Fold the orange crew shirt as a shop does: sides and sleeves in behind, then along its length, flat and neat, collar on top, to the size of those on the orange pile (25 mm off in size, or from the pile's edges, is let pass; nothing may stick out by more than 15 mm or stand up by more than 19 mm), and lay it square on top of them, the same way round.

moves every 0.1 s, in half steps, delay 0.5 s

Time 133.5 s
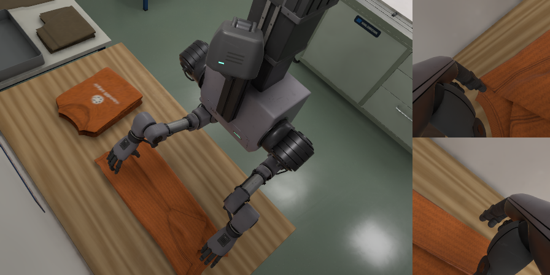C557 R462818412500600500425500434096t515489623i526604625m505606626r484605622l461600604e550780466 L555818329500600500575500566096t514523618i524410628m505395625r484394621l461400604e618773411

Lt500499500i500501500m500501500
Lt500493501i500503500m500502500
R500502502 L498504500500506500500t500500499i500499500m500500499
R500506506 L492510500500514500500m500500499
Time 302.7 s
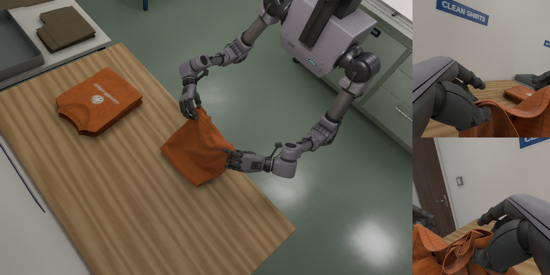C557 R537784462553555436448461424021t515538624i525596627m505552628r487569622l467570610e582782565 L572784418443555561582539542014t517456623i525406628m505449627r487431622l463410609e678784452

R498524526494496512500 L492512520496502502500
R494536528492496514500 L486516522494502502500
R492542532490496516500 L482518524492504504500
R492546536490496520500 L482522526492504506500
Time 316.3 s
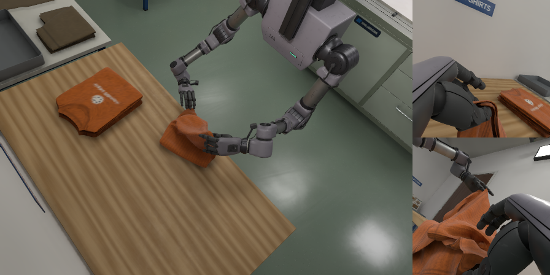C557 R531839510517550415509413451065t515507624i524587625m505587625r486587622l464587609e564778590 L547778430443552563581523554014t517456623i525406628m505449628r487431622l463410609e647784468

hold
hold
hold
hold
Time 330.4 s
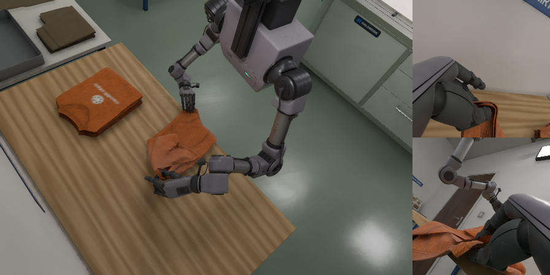C557 R532840507517550415510413451000t515536626i521550625m505552627r489549622l472548609e553769579 L498768377443551564575500567013t517456623i525406628m505449628r487431622l463410609e609778402

R522500506 L542500501500494502500 B514499489
R518500506500496500500 L538500502 B513499489
R516502506500496500500 L536500502500496500500 B512500489
R518502504500496498500 L536500500 B512500490
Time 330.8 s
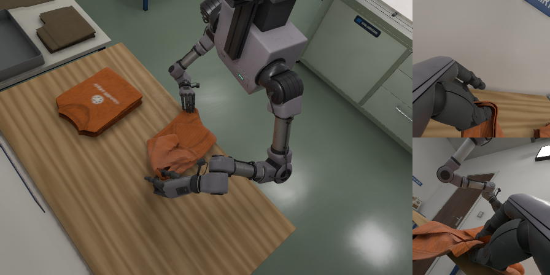C557 R532839507517549415510413452000t515536626i521550625m505552627r489549622l472548609e553768577 L498768378443550565575500566013t517456623i525406628m505449628r487431622l463410609e617772392

R516500504502496498500 L530500500500498500500 B510499491
R512500506502496500500 L526500502502496500500 B509499493
R510500506 L524500504 B508500494
R510502502500498500500 L520498500 B506500495
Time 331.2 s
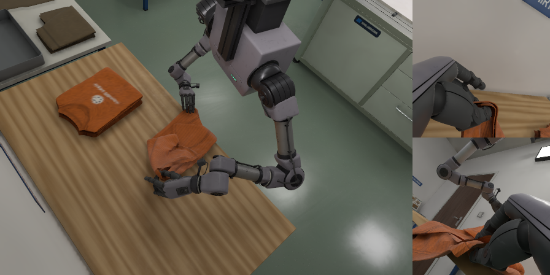C557 R532840507517549415510413452000t515536626i521550625m505552627r489549622l472548609e553768575 L498768378443550565575500566013t517456623i525406628m505449628r487431622l463410609e623763382

R508502502 L516500498 B505500495
R506500504 L512502502500498500500 B504500496
L506500502
hold
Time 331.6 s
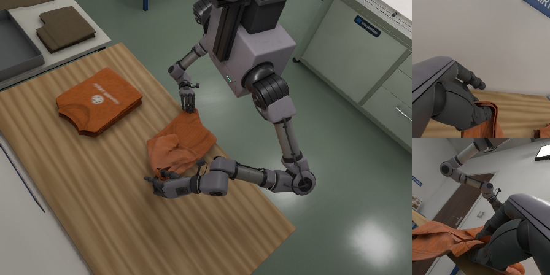C557 R532840507517550415510413451000t515536626i521550625m505552628r489549622l472548609e552767574 L498768378443550565575500567013t517456623i525406628m505449628r487431622l463410609e626752374

R502502500
hold
hold
hold
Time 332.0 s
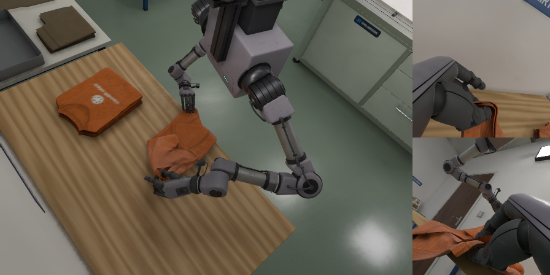C557 R532839507516550415510413451000t515536626i521550625m505552627r489549622l472548609e552767574 L498768378443550565575500566013t517456623i525406628m505449628r487431622l463410609e626746370

R500500500
hold
hold
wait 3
L492512496502498498500
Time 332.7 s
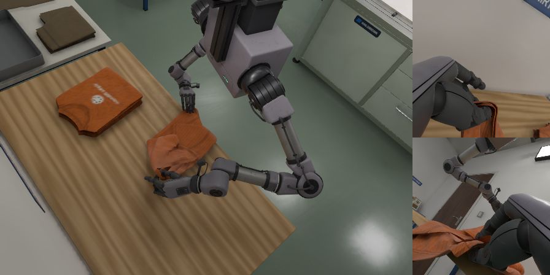C557 R532839507516550415510413451000t515536626i521550625m505552627r489549622l472548609e552767574 L498768378443550565575500566013t517456623i525406628m505449628r487431622l463410609e627746370

L480526492504496494500
L472534492506494492500
L468536490506494490500
L466542486506494490500
L464548486506494488500
L460550486508492488500
L458552487508492488500
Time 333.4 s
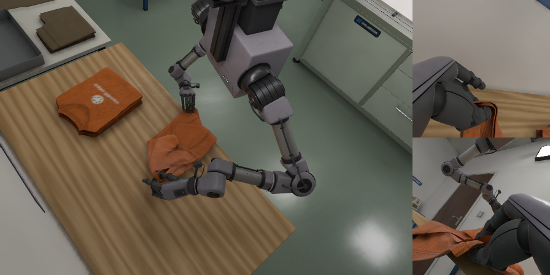C557 R532839507516550415510413451000t515536626i521550625m505552627r489549622l472548609e552767574 L495772377443550565573496568013t517456623i525406628m505449628r487431622l463410609e624754375

L460552486508492486500
L460552484508492486500
L460548486506492488500
L460548486508492488500
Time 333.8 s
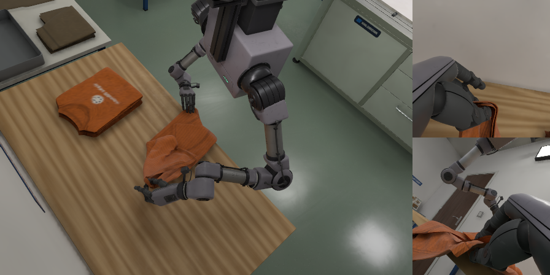C557 R532839507516550415510413451000t515536626i521550625m505552627r489549622l472548609e552767574 L487783374444551565569485571013t517456623i525406628m505449628r487431622l463410609e606773390

L464546488506492488500
L468540488504492490500
L474534490504494492500
L478528492504496492500
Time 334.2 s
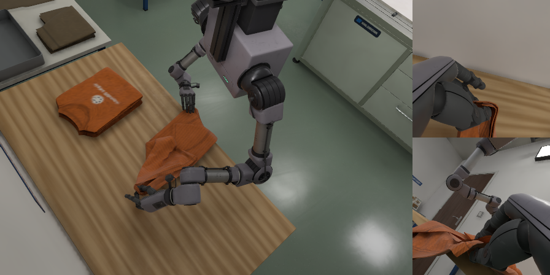C557 R532840507516550415510413451000t515536626i521550625m505552627r489549622l472548609e552767574 L478794371445552565563474573013t517456623i525406628m505449627r487431622l463410609e591780397

L488516494
L496504498
L500500498500498500500
hold
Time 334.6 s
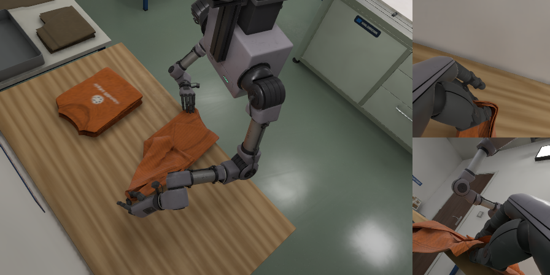C557 R532839507516550415510413451000t515536626i521550625m505552627r489549622l472548609e552767574 L471803368446553565557466575013t517455623i525406628m505449627r487431621l463410609e579782401

hold
hold
hold
hold
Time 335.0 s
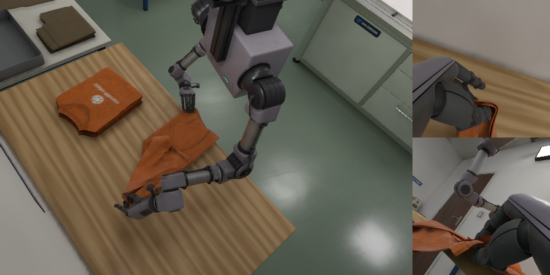C557 R532839507516550415510413451000t515536626i521550625m505552627r489548622l472548609e552767574 L469806368446554565555464575013t517455623i525406628m505449627r487431622l463410609e576782401

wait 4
L494510498504498494500
L488520498506498486500
L480526498510496482500
L478532496512494480500
L476536494512494476500
L474538494512494474500
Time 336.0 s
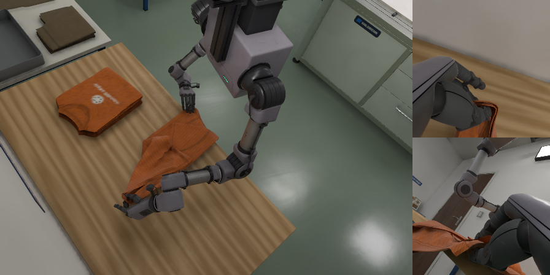C557 R532839507516550415510413451000t515536626i521550625m505552627r489548622l472548609e552767574 L469806367446554565555464575013t517455623i525406628m505449627r487431622l463410609e575782402

L472540496514494472500
L472542496514494472500
L472540494512494472500
L472538494512494474500
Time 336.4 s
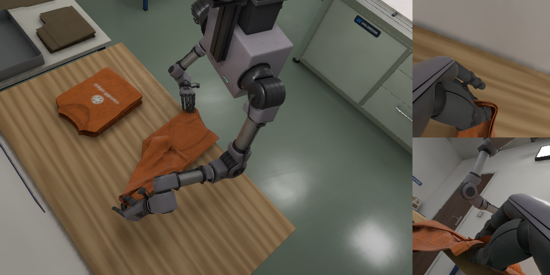C557 R532839507516550415510413451000t515536626i521550625m505552627r489548622l472548609e552767574 L465812367452555568546451574013t517455623i525406628m505449627r487431622l463410609e565781402

L474536496512494476500
L478532496510496476500
L482524496510496480500
L484516496508496484500
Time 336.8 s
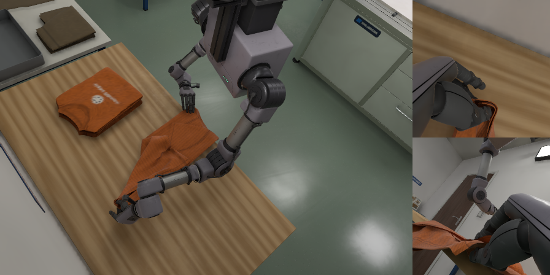C557 R532839507516550415510413451000t515536626i521550625m505552627r489548622l472548609e552767574 L459821366460557572531435569013t517455623i525406628m505449627r487431622l463410609e550776400

L492508498
hold
hold
hold
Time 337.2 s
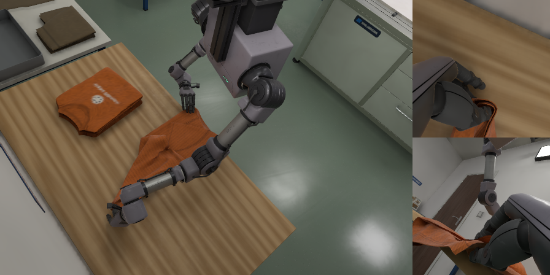C557 R532839507516550415510413451000t515536626i521550625m505552627r489548622l472548609e552767574 L454829365468556576516424563013t517455623i525406628m505449627r487431622l463410609e536767396

hold
hold
hold
hold
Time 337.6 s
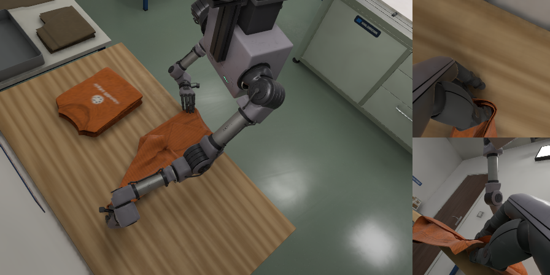C557 R532839507516550415510413451000t515536626i521550625m505552627r489548622l472548609e552767574 L453831365470556577511422561013t517455623i525406628m505449627r487431622l463410609e533765395

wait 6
Rt503525490i499490496m500495496r500505501l499506501 Lt499499499i500502500m500502497r500499500l501503501
R500502500t501501497i501511501m500513500r498518502l496518502 Lt498513501i499510500m500489499r500496500l501505501
Rt500480499i503527501m500529500r497530501l494527501 Lt498524502i499513499m500482499r499494500l502512501
Rt500473499i503530499m500524499r497530500l494526499 Lt498526502i499512497m500479500l502508500
Rt500475500m500514497r498517498 Lm500486499r500497500
Rt500489500m500507498l498509499 L500502500t500507500i500503498m500492499l501502499
Ri500502500 Lr500499500l501503500
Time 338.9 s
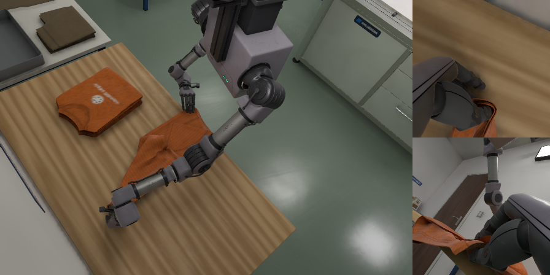C557 R532840507516550415510413451001t515536625i521551626m505553627r489551622l471551610e552767574 L453830365470556577511422561012t517455623i524409628m505448627r487431622l463412609e533765395

Rm500503500
Rt500501500 Ll500501500
hold
hold
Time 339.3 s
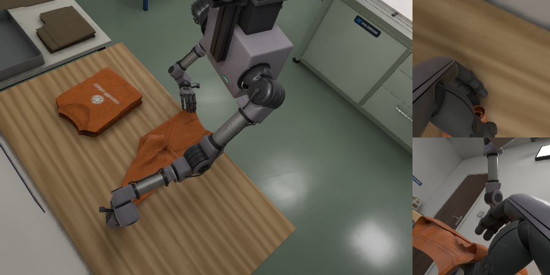C557 R532840507516550415510413451052t515512624i524581625m505578625r486582622l465580610e552767574 L453830365470556577511422561041t515481625i523424626m505427626r487425622l465421610e533765395

R500502500
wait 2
L502502498
R500502500
hold
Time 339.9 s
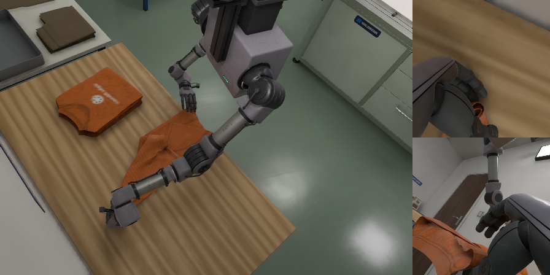C557 R532840507516550415510413451055t515511625i524581626m505582625r486582622l464583610e552767574 L453831365470556577511422561043t515482625i523425626m505425625r487424622l466424609e533765395

R500502500
hold
R500502500
R496500510 L506500492
R490500520 L512500482
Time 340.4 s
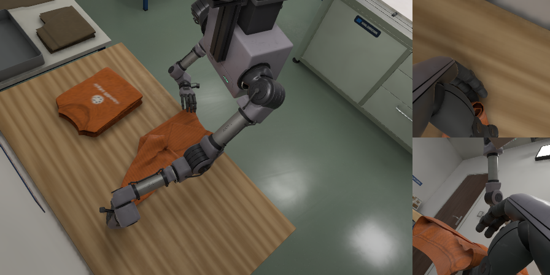C557 R532840507516550415510413451055t515511624i524581626m505582625r486582622l464583610e552767573 L453831365470556577511422561043t515482625i523425626m505425625r487424622l466424609e533765395

R486500530 L518500476
R484498536 L522498470
R484498540 L524498468
R484500540 L524500468
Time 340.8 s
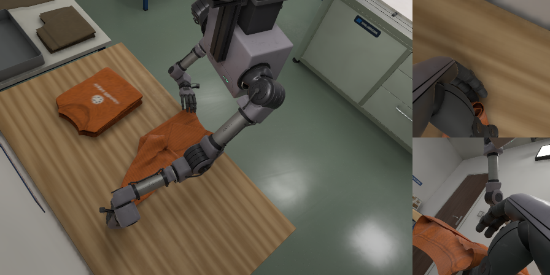C557 R532840507516550415510413451055t515511624i524581626m505582625r486582622l464583610e552767574 L454831364470556577511422561043t515482625i523425626m505425625r487424622l466424609e533765394

R484500534 L522500472500500498500
R486498528 L520498476
R486490520502500498500 L518492486496500506500
R484480510504500494500 L520486496494502512500
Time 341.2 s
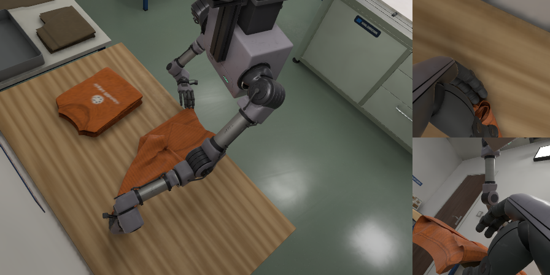C557 R529840515516550415509413451055t515511624i524581626m505582625r486582622l464583610e547766577 L458831358470556577511422561043t515482625i523425626m505425625r487424622l466424609e535764390

R482472508506500490500 L526482504492504516500
R478468508508500488500 L528476504490504520500
R474462510510500486500 L530472506488504522500
R472458510510500486500 L532472504488506524500
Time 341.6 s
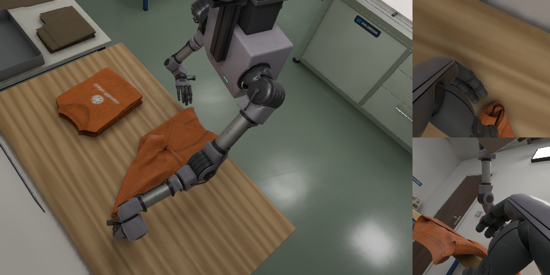C557 R525839521517550415509413451055t515511624i524581626m505582625r486582622l464583610e544764580 L462830353469557576512423562043t515482625i523425626m505425625r487424622l466424609e539765388

R470458510510502486500 L534470504488506526500
R468458510512502484500 L536468504488506528500
R470456510510500484500 L536470506488506526500
R470456510510500486500 L534470504488506526500
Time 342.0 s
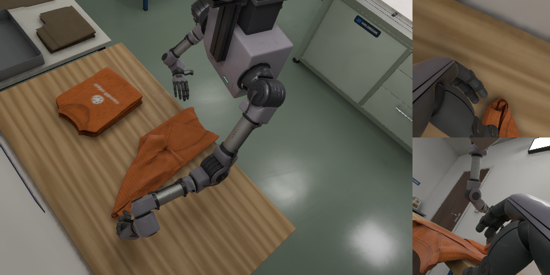C557 R521832523522554418502416445055t515511624i524581626m505582625r486582622l464583610e542758587 L468825353464558573524431568043t515482625i523425626m505425625r487424622l466424609e554774390

R472462508510500486500 L532470504488506524500
R476464508508502486500 L530474504490504522500
R478468506506502490500 L526478502492504520500
R482474506506500492500 L522482502494504516500
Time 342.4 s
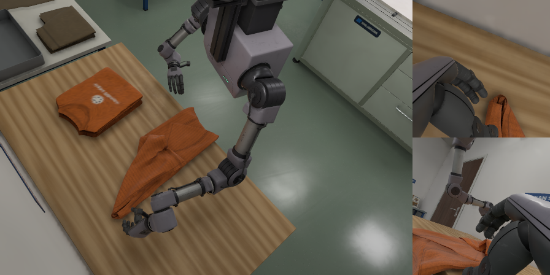C557 R514823526528558423492422438055t515512624i524581626m505582625r486582622l464583610e535747596 L475818354456558569540444573043t515482625i523425626m505425625r487424622l466424609e572778391

R488484502504500494500 L514488502496502510500
hold
hold
hold
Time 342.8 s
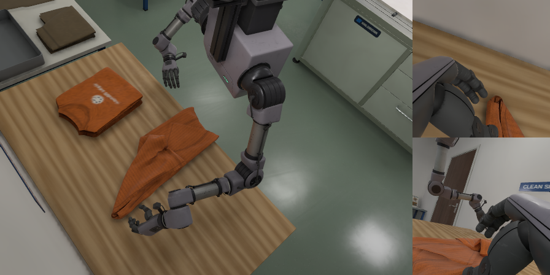C557 R509815528534560427484427433055t515511624i524581626m505582625r486582622l464583610e527737602 L482812355449555566551458575043t515482625i523425626m505425625r487424622l466424609e587777389

L512498516496506512500
L524496534492512524500
L533498544492514526500
L531496542492514526500
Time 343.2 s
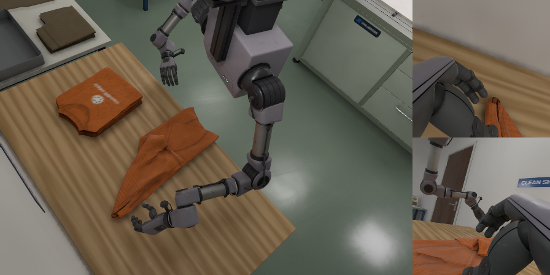C557 R508813528536560429482429432055t515511624i524581626m505582625r486582622l464583610e524734604 L483811355447554565553462575043t515482625i523425626m505425625r487424622l466424609e591777389

L529494542490514528500
L529494542492514528500
L529496542492516528500
L529496542492516528500
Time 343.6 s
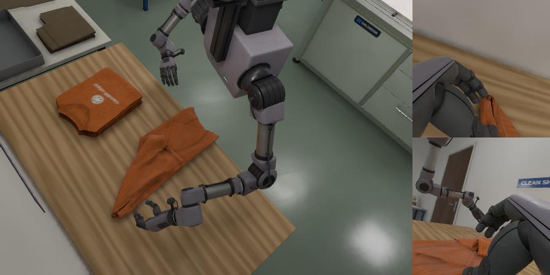C557 R508813528535560428482429432055t515511624i524581626m505582625r486582622l464583610e524735604 L487810360445551566561471573043t515482625i523425626m505425625r487424622l466424609e597776389

L528494540492514526500
L531496542492514526500
L529496542492516526500
L528494540492516526500
